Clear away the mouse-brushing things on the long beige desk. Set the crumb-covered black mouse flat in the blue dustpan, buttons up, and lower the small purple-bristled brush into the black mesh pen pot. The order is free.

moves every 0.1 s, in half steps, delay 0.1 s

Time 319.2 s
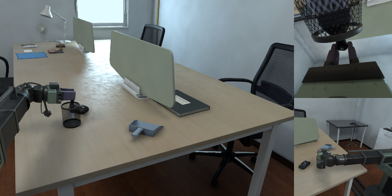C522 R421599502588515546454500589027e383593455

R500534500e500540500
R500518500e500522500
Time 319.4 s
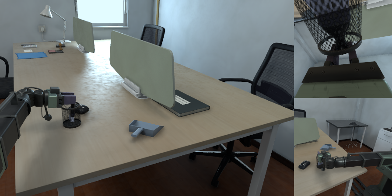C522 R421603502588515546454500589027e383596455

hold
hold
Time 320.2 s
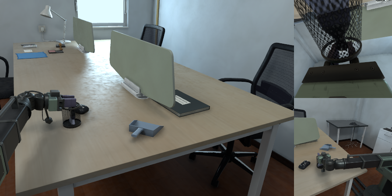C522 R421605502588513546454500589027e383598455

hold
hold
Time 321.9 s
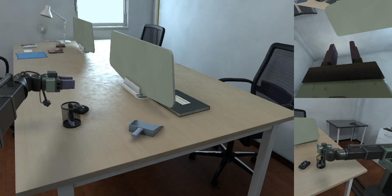C522 R421581502588512546454500589037e383574455

R500456500e500458500
R500468500e500462500
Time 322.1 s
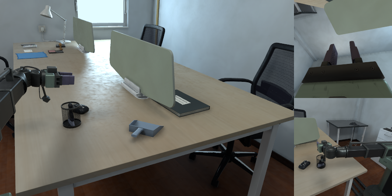C522 R421577502588512546454500589037e383571455

R500484500e500480500
hold
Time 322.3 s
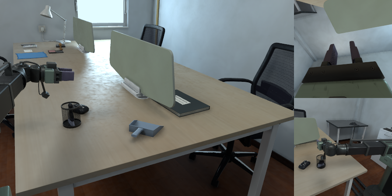C522 R421573502588513546454500589037e383567455

hold
R502502510500502500540
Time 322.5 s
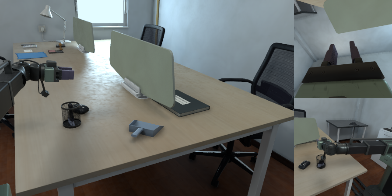C522 R421573502588514546454500589037e383566455

R504504524500502504540
R509514544500504511540
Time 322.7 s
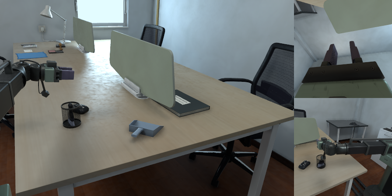C522 R421573502588514545454500589037e383566456

R514528559501510517540
R521550571502514532540
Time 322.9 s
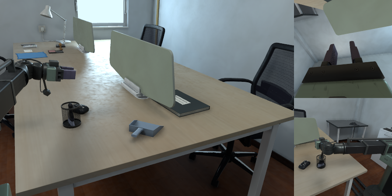C522 R422575509588519543457497590042e384566466

R524566574501518545533
R521572561500522552500
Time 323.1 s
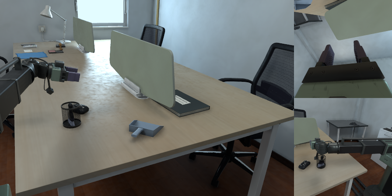C522 R425581517587530538463490592071e387567477

R515574548500524554500
R508572536500524554500
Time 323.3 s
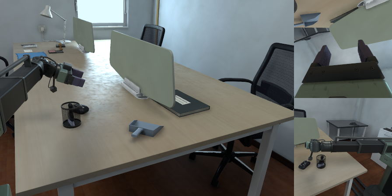C522 R427587522584543532471485595079e389566482

R502570527499524555500
R496566521499524555500
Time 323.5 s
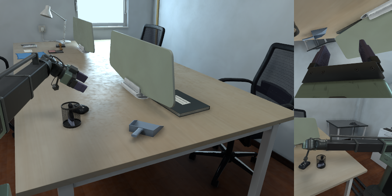C522 R428597527574564523487479597082e395566492

R492560518498524553500
R485552515496524554500
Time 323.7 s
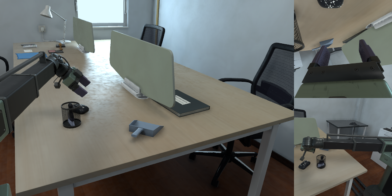C522 R428604529561578517501478598082e400566497

R479544513496524554500
R476536510494524554500
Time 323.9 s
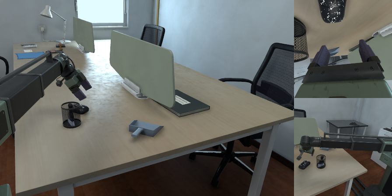C522 R426609531545589510515481597082e405566502

R475530508493524552500
R475518508493522546500
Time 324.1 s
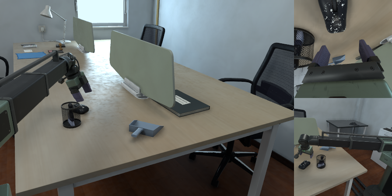C522 R424612532532595507524485596082e408566504

R479510507494518539500
R484504504496512528500
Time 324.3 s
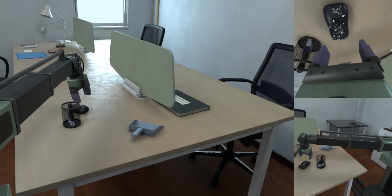C522 R421615533515599502535493594082e413566507

R490500502498506516500
hold
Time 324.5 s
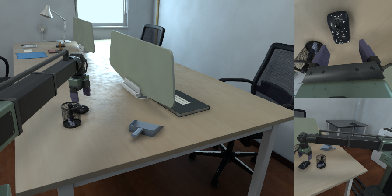C522 R419615533503600500540498592082e416566508

hold
hold
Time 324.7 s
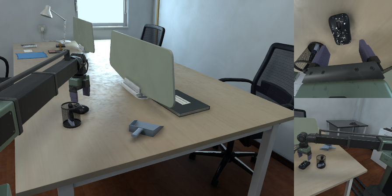C522 R418615533500600500541500591082e417566508

R500506500
R500518500e502518499
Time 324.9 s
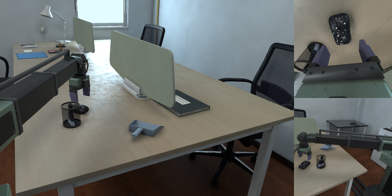C522 R418615533500600500541500591082e417566508

R500534500e502532499
R500546500e502542499
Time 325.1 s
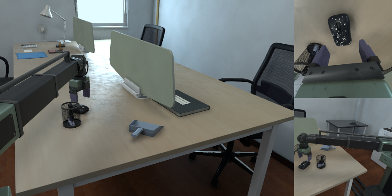C522 R418619533500600500541500591082e417570508

R500554500e502544499
R500556500e502544499
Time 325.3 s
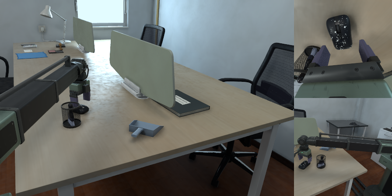C522 R418623533500600500541500591082e417573508

R500554500e503542501
R500544500e503542501
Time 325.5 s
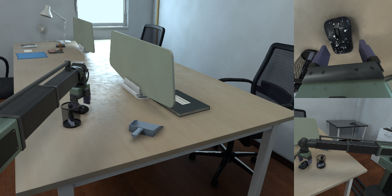C522 R419629533500600500541500591082e417580508

R500528500e502528499
hold
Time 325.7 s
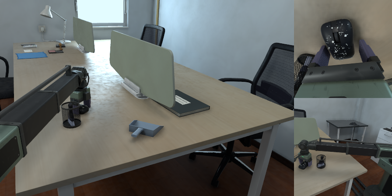C522 R419632533500600500541500591082e417583508

hold
hold
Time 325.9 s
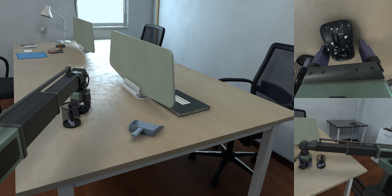C522 R419633533501600500541500591082e417584508

hold
R497500499501500502495
R497500499501500502476
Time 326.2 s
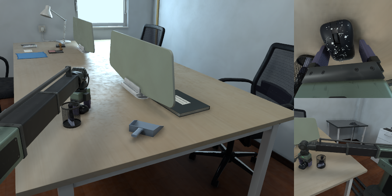C522 R418632533500600500541500591082e417584508

hold
hold
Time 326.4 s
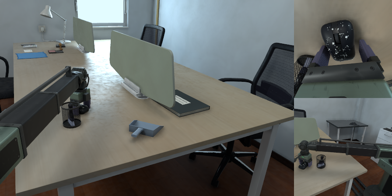C522 R418632533500600501541500591077e417584508

hold
hold
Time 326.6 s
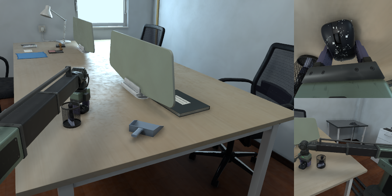C522 R418633533500600501541500591062e417584508

R499500498498498501495
hold
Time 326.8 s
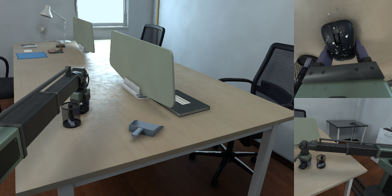C522 R418632533500600500540500591062e417584508

R500500500500500500500
hold
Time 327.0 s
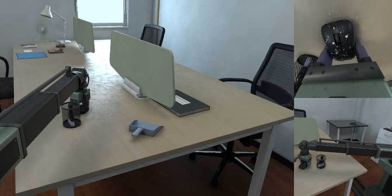C522 R418632533500600500540500592062e417584508

hold
hold
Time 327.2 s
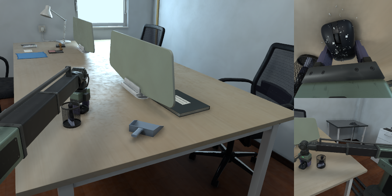C522 R418632533500600500540500592062e417584508

hold
R500498500
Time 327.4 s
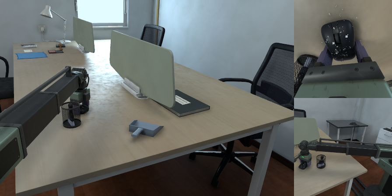C522 R418632533500600500540500592062e417584508

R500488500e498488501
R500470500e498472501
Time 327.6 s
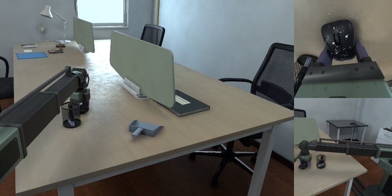C522 R418632533500600500540500592062e417583508

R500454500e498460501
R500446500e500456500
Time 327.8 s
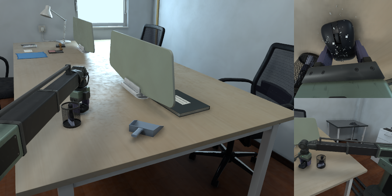C522 R418628533500600500540500592063e417578508

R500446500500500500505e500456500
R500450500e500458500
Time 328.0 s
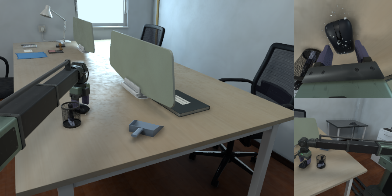C522 R418623533500600500540500592063e417573508

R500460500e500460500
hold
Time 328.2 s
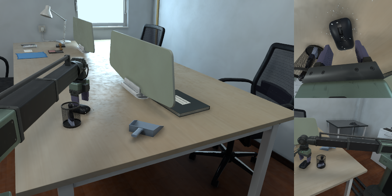C522 R418619533500600500540500592063e417570508

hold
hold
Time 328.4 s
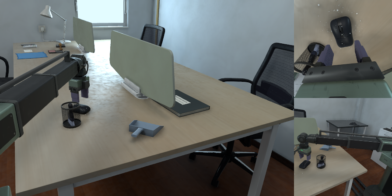C522 R418616533500600500540500592058e417568508

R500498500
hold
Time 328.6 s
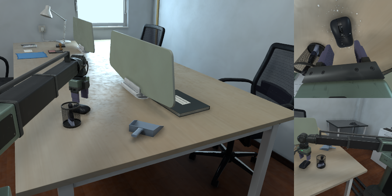C522 R418617533500600500540500592058e417568508

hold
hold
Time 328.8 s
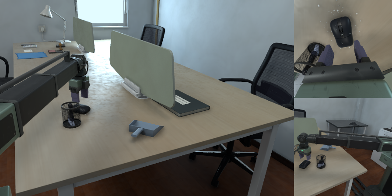C522 R418616533500600500540500592058e417568508

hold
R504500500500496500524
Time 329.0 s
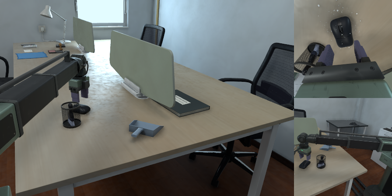C522 R418616533500600500540500592058e417568508

R507500501500494500500
R509500501500494500500
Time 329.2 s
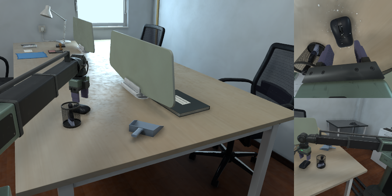C522 R419616533500600500538500592061e418568508

R506500500500494500500
R504500500
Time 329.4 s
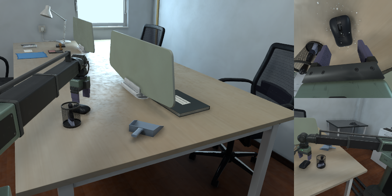C522 R419616533500600500537500593082e418568508

R500500500500498500500
R500500500
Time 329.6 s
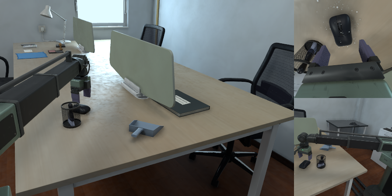C522 R420616533500600500535500594082e419568508

hold
R500502500
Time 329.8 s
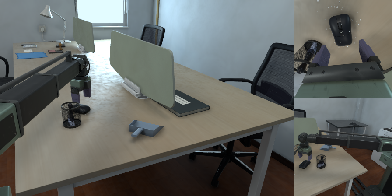C522 R420616533500600500535500594082e419568508

R500510500e498510501
R500526500e498526501
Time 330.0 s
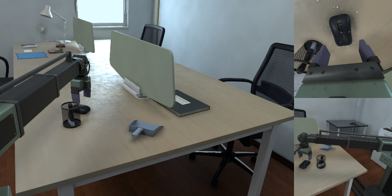C522 R420617533500600500535500594082e419569508

R500542500e498538501
R500552500e498544501
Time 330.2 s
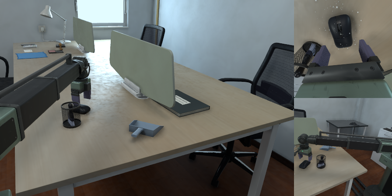C522 R420620533500600500535500594082e419570508

R500554500e498544501
R500552500e498542501
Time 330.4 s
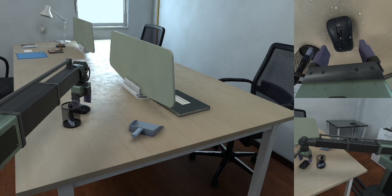C522 R420625533500600500535500594082e419575508

R500544500e498542501
R500526500e498526501
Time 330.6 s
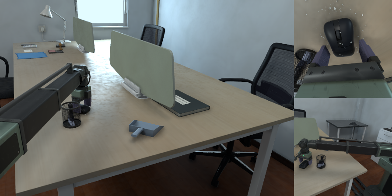C522 R420632533500600500535500594082e419583508

hold
hold
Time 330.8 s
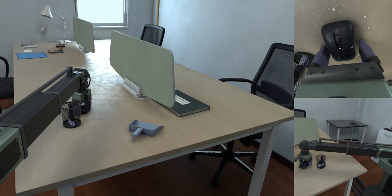C522 R420633533500600500535500594082e419584508

hold
hold
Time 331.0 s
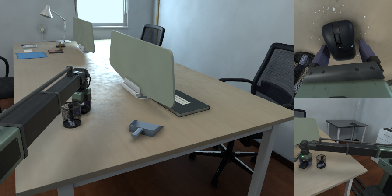C522 R420632533500600500535500594082e419584508

hold
hold
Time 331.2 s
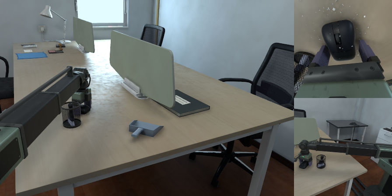C522 R420632533500600500535500594082e419584508

hold
R500500500500500500476
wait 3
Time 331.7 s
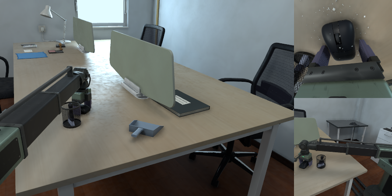C522 R420632533500600500535500594082e419584508

hold
hold
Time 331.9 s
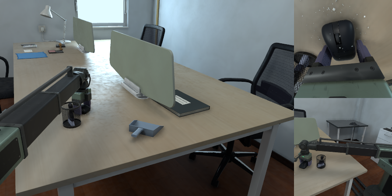C522 R420632533500600500535500594062e419584508

hold
R500500500500500500495
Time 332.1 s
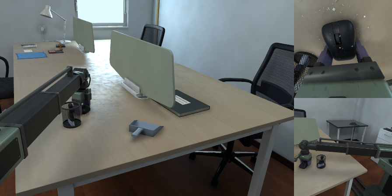C522 R420632533500600500535500594062e419584508

hold
hold
R500496500
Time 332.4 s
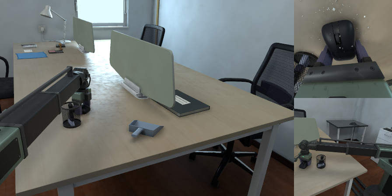C522 R420632533500600500535500594062e419584508

R500482500e498482501
R500466500e498466501
